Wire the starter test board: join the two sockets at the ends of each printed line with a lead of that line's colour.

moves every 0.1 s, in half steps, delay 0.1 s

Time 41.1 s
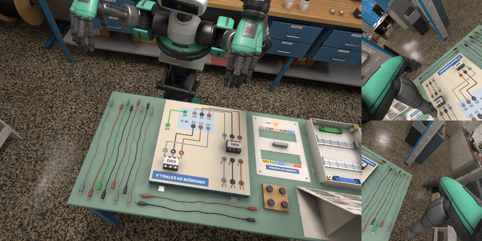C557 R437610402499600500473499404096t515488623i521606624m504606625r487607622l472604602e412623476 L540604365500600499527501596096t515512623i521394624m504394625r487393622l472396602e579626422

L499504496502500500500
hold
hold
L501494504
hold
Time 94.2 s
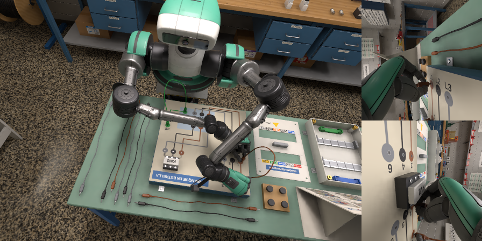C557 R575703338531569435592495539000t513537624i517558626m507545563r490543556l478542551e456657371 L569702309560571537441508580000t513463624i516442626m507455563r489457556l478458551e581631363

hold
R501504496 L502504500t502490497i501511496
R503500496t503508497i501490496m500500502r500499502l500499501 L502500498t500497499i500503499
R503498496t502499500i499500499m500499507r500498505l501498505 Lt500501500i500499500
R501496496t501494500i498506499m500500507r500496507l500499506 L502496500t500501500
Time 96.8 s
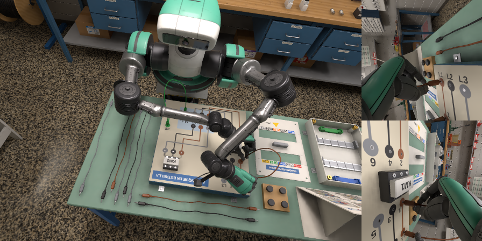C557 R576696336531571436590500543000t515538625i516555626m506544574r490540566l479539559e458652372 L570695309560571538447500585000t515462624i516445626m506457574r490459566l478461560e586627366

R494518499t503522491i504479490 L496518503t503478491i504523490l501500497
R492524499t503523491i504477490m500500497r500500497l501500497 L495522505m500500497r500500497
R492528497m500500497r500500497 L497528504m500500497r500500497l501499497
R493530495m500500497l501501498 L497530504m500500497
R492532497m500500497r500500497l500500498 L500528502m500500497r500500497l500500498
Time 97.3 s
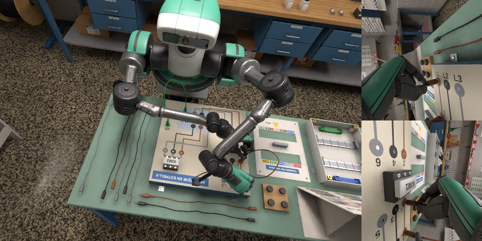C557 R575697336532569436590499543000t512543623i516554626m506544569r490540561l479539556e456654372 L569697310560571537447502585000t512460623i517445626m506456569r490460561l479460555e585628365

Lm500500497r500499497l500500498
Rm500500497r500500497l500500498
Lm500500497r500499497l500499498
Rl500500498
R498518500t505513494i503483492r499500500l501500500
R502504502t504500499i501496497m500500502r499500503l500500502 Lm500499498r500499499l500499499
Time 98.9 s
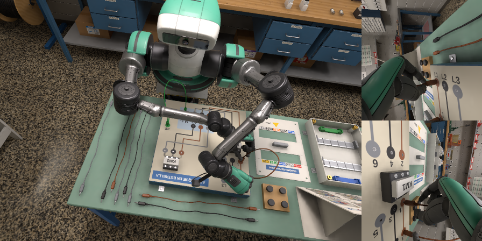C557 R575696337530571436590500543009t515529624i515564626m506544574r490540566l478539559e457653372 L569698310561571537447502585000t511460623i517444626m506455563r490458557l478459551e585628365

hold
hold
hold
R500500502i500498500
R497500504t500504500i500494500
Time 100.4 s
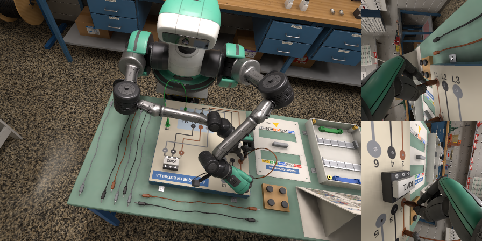C557 R575696337531570436590500543000t513536624i516552626m506544573r490540565l479539558e457652372 L569698310561571536447502585000t511459623i516444626m506455563r490458557l478459551e584628365

R493532495m500500497r500500497 L499520504
R493534493m500500497r500500497l501500498
R493532491t505521492m500500497l500500498
R493526491m500500497r500500497l500500498
hold
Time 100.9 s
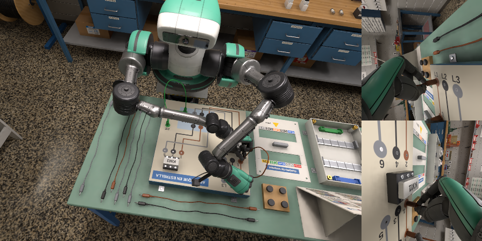C557 R575698337532570436590498544000t511538624i516553626m506544568r490540561l479540555e456654372 L569698310560571536447502585000t511459623i517444626m506455563r490458557l478459551e584628365

Rm500500497r500501497l500501498
hold
Rm500500497 Lt506482493r500499499
R495518491t506517494i504479491m500500499 L500514500t505485494i503521491m500500501r500499500
R499506494t505506498i501493497m500500504r500500503l501499502 L502502498t504496498i501508496m500502503r500501502l501502502
R496490503t504494500i499507499m500500506l500499504 L499494494t504508501i499495499m500500506r500502505l500501504
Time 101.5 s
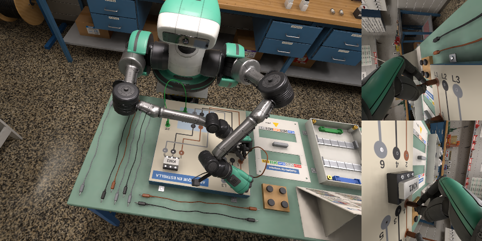C557 R575698337532570436590499544000t511538624i516553626m506544564r490541558l479541553e456654372 L569697310560571537447502585000t512460623i518444626m506455564r490457556l478459551e585628365

R488472515t504491500i499511499m500500506r500500507 L491486493t502511501i497491499m500501508r500502509l501502507
R467434534499496506500t502490501i499511499m500501504 L479468491500500502500t502511501i497490500m500500505
R442398553496488514500t500494501m500500502r500500504l500500502e450436515 L471452492498498502500t501506500i499494500m500500502l501501504
R418382556495476526500t500498500i500502500m500500502 L463440493495496505500t500501500m500500502
R399386547495464536500m500500502r500500501l500500502 L460434497493492509500
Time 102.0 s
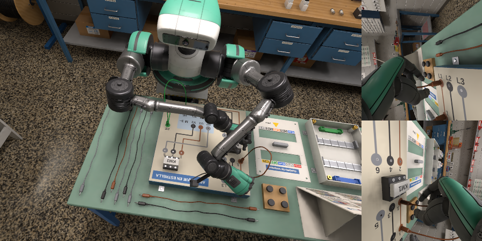C557 R566683345530571436588506548011t515529624i515565625m506544572r490540565l478539557e447643375 L565690308559572537446500584011t515472624i515435625m506456571r490459566l479461559e582626365

R379402528496456546500t500501500 L460432499488488513500m500500502
R363422510495450552500m500500502 L465442503488486515500i500501500m500500502
R354446493492444557500m500499501l501500501 L473454504488486517500
R350468478492442561500 L479464507488486515500
R349488466492440563500 L478464511486484516500
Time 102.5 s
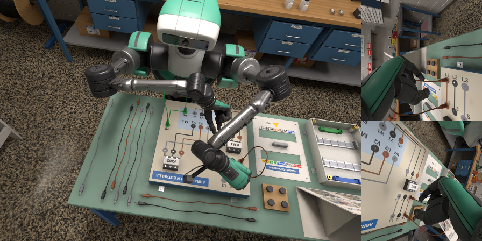C557 R533664349523579442551541576009t515529624i516564625m507544574r490540566l479539559e435636380 L556676308545582535437501578010t515471624i516436625m507457574r490459566l479461559e580621368

R352500458492440563500 L474454517483480520500
R357510455491440565500e488476515 L464440527480470528500
R361518453491440565500e484454528 L457428539477458533500
R365526450491440565500e483436540 L451426550475448539500e503458535
R366534446491440565500e483434548 L446432559476440541500e505458539
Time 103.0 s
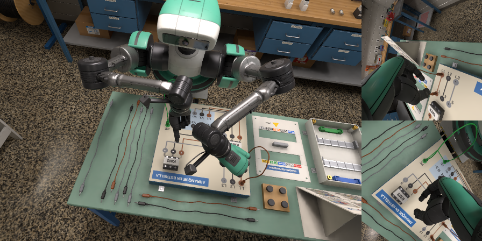C557 R496666338508582444480556580009t515530624i516564625m507543574r490540566l479539559e430627386 L546662315516595528419496559009t515471624i516436625m507457575r490459566l479461559e583614374

R365544442489442565500e484446544 L441440565479432540500e508468533
R365552436490442563500e475474533 L439452566483428538500e509478525
R370566430490442561500e470502516 L439464566490426533500e505480523
R377578425492444559500e467520506 L439474564496428528500e500482518
R387590426491448555500e466536496 L439482561501428524500e499490510
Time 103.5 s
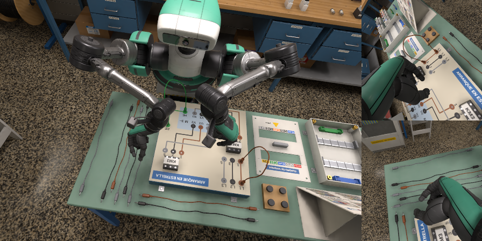C557 R463678322494578437420534549009t515530624i516564625m507543574r490540566l479539559e424622393 L530649331472596508404471506009t515471624i516436625m506457575r490459566l479461559e584607381

R397602428491454551500e471544490 L441490561501428522500
R415604440492462541500e474560482 L439498563506424519500
R436598453496470532500e474570480 L435500566510420515500
R459582472497482520500e476568485 L430504567515416510500e483492504
R476560485497490510500e485550488 L428506567519416507500e487504490
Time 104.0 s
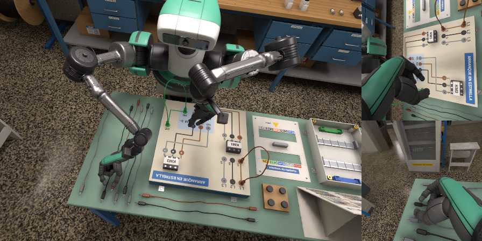C557 R441702307490572431402503518009t515530624i516564625m507543574r490540566l479539559e416637390 L513647347458590486427458446009t515471624i516436625m507457575r490459566l479461559e582604384

R491538493497496504500e495530491 L428512567524416505500e486510482
R496522497 L429514565526416501500e484510484
R500512500 L429518563529418496500e481514479
L427522563531420492500e476510483
L425526561534422490500
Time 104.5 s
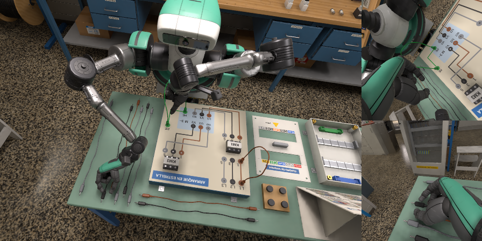C557 R439710306490571430401500515009t515530624i516564625m507543574r490540566l479539559e416641389 L496650363472594479485474405009t515471624i516436625m507457575r490459566l479461559e577606380

L428532559536422489500
L428538557538422485500
R500500500 L430544555541424481500e473522474
L430552553543428480500e474532464
L431562549545430478500
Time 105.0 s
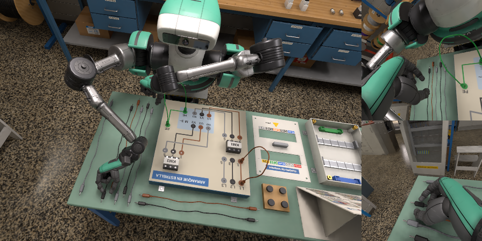C557 R439710306490571430401500515009t515530624i516564625m507543574r490540566l479539559e416641389 L479659380495600499548502412009t515471624i516436625m507457575r490459566l479461559e569609377

L433572550548430476500
L437582550548432474500
L439594548548434472500
L440606544550436470500
L442622543552438471500
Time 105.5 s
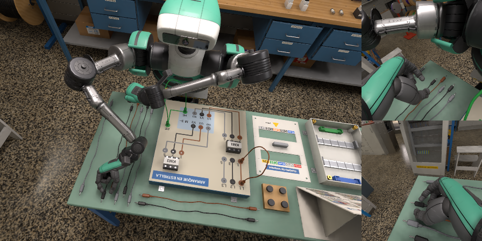C557 R439710306490571430401500515009t515530624i516564625m507543574r490540566l479539559e416641389 L463678394507591541590512458009t515471624i516436625m507457575r490459566l479461559e558615373

L446638543550440470500
L459626537540454475500e459586456
L474594525522472485500e483578461
L488560513509486495500e496562471
L497542508e501546480
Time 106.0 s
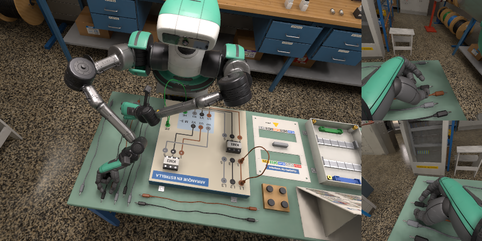C557 R439710305490571430401500515009t515530624i516564625m507543574r490540566l479539559e416641389 L453704404502571571600500498009t515471624i516436625m506457575r490459566l479461559e549633363

L499528504e500530488
Le501514494
hold
L500500500
hold
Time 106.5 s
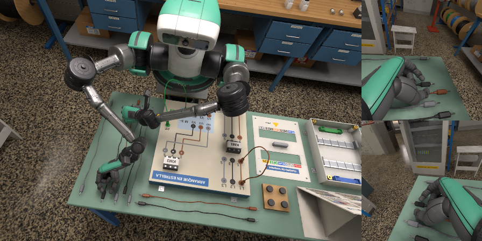C557 R439710305490571430401500515009t515530624i516564625m507543574r490540566l479539559e416641389 L452709404501571571600500499009t515471624i516436625m506457575r490459566l479461559e549637362

hold
hold
R499498504
hold
R500498502
hold
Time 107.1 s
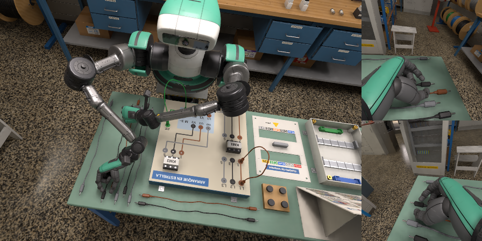C557 R439710306490571430401500515009t515530624i516564625m507543574r490540566l479539559e415641389 L452709404501571571600500499009t515471624i516436625m506457575r490459566l479461559e549637362

hold
R488508496 L489508509500502500500
R477518491500502502500 L480518517e480526497
R477526493 L480524517e480532495
R486526496e494522497 L487524510e489530494
R494518497e492524499 L494520503500500500500e495524495
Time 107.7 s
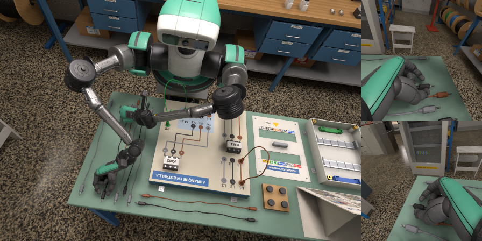C557 R435714304488571430401500516009t515530624i516564625m507543574r490540566l479539559e415643389 L449713407501571571600500498009t515471624i516436625m506457575r490459566l479461559e546641361

R498516500e494524499 L499518504e499522494
R500508500 L500510502e498512498
Le498504500
hold
hold
Rt499504500i500497500 Lt500496500i500503500
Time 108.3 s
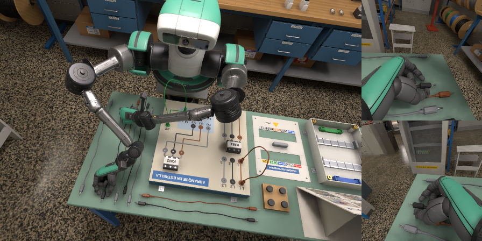C557 R434716304488571430401500516009t516530624i516564625m507543574r490540566l479539559e414647389 L448716407502571571600500498009t515471624i516436625m506457575r490459566l479461559e545645361

hold
Rt499504500 Lt499495500
Rt499505500i500497501 Lt499496500i500503500
Ri500497501 Lt499495500i500503501
Rt499505500i500496500 Lt499495500i500503501
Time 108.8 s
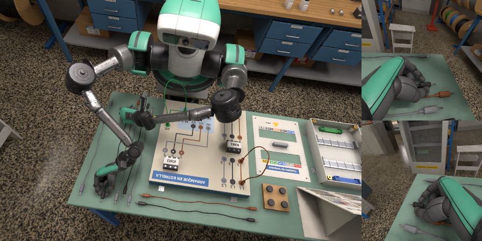C557 R435716304488571430401500516002t516535625i516561626m507543574r490540566l479539559e414647389 L448716407502571571600500498003t516466625i516440625m506457575r490459566l479461559e545645361

R500502500t499501500i501493500 Lt499499500
Rt499505498i501493498 Lt500494498i501505498m500500499
R500502500t500511496i502489496m500500497r500500497l500500498 Lt501489496i502510496m500500497r500500497l500499498
Rt500516494i502486494 Lt501487495i502511495l501500497
Rm500500497l500500497 Lt500492497i501507497m500500497r500500497l501500497
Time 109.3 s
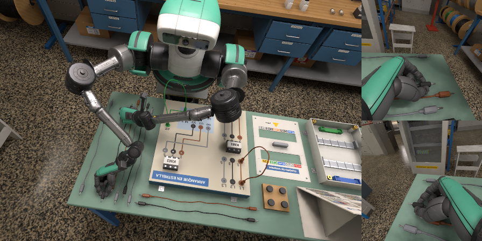C557 R435716304488571430401500516000t516536624i516558626m507543572r490540564l479539558e414647389 L448716407502571571600500498000t516464624i516442625m507457572r490459564l479461558e545645361

Rt500516495i502486495m500500497r500500497 Lt499494498i500505498m500500497r500500497l501500497
Rt500515495m500500497l501501498 Lm500500497r500500497
Rm500500497r499500497l501501498 Lm500500497r500500497l500500498
Lm500500497r500499498l500499498
R502488500m500500497r500500497l500500498 L502488500
R504468503 L502466498m500500497r499499499l500499499e512486500
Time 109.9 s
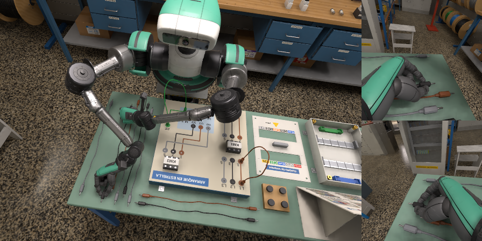C557 R435716304488571430401500516000t516536624i516558626m507544568r490540560l479540554e414647389 L448716407502571571600500498000t516464624i516441625m507456568r491459559l479460554e545644361

R504460501t501513496i502488496m500500497r500501497l500500498 L507442493496504501500e524476499
R502474502t500509497i501492497m500500497l500501498 L516428488489512505500e530470500
Rt500507498i501493498m500501498 L527416477478524513500i501506498r500499499l500499500e536456505
Rr500502500 L537404465465538520500t500492498i501508498m500499499r500499498l500499499
Rt501507498m500501501l500500501 L546402458456550524500t501491497i502509497m500499498
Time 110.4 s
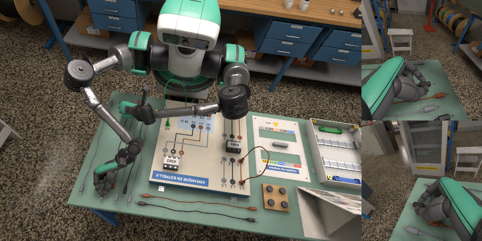C557 R435711305488571430401500516000t515536624i516559626m507544564r490541557l478541552e413644390 L452699403504578562599505486000t515464624i516441625m507456565r490458558l478459553e554634362

Rm500500501r500501501 L552414459454554526500t501489497i502511497r500499498l500500499e543466508
R502498500 L554426457454556526500t501488496i502512496l500500499e544480504
L556436455456558524500t501487495i502513495
R502492498 L554442455457560522500
R502492502498500498500 L554452457457560522500m500500499
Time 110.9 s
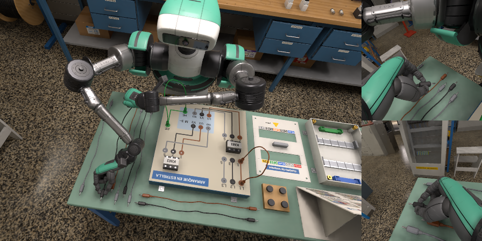C557 R435710304488571430401500516001t516536624i516559626m507544565r490543558l478541553e413644390 L466680390504597523579511439000t515463624i516442625m507455563r490457556l478459551e564628363

R504486503 L556458457459562521500
R508480503497502496500 L556466455461564517500
R513468506495502491500 L557470453464566515500
R519458509493502489500 L557474453464568513500
R527446512488502484500 L556476455466568512500
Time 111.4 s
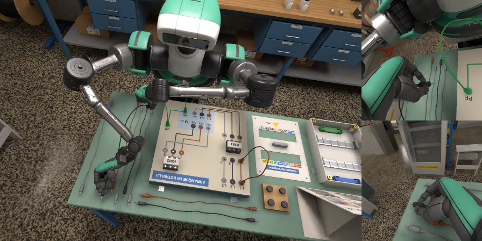C557 R437705305491569428402505517001t516536624i516559626m507544565r490543558l478541553e412642392 L479671377490599489534493406000t515464624i516442625m507455562r490457556l478459551e572627363

R538434517483504478500 L555480453468570510500
R547428522480506469500 L555482453471572508500e524500503
R555428524479508463500 L555484451473572506500e527494508
R561434524479510459500t501508498i502491497 L555486451473572504500e523494507
R563442527480510457500t501510497i502489496m500500499r499500499l500500499 L555488451476574501500e518500502
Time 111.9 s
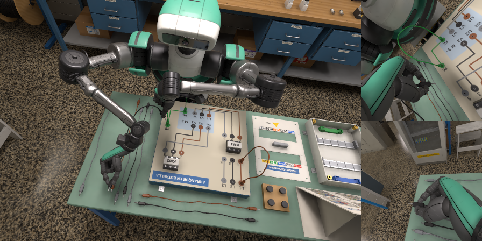C557 R449688310503557418407531519001t516536624i516559626m507544565r490543558l478541553e409638396 L492665364469592475477467408000t515464624i516442625m507455562r490457556l478459551e579627364

R563450527482510457500t501511497i502488496 L555488449480574497500e514504500
R563456525484512455500t502513496i502487496r500501498 L553490449482574496500e518502502
R565462525486514454500t502515495i502486495 L552492446485574492500e519490511
R569464527488514452500m500501499 L552492446485576488500e513468522
R575466530489516450500t501513496i502487495l500501499 L554492445490576485500e510456530
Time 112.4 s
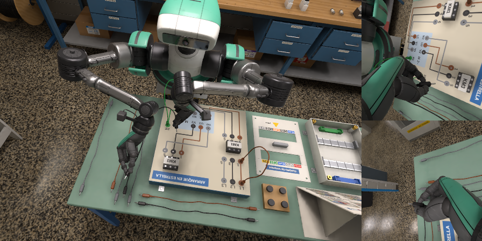C557 R466676316512541409429567521000t516536624i516558626m507545564r490543556l478541552e409637397 L505662351458589483427456448000t515463624i516442625m507455562r490457556l478459551e583625366

R579468531489518446500t501514495i502486495 L554494445492576483500e508456531
R585472531494520441500t501513496i502487496 L552496444497574479500e500458530
R590474534498522437500t500514495i502485495 L552500442499572476500e494460529
R594474535501526434500t501515495i503484494 L550502440501572474500e486460528
R598476537505528432500 L552508440506570471500e483472520
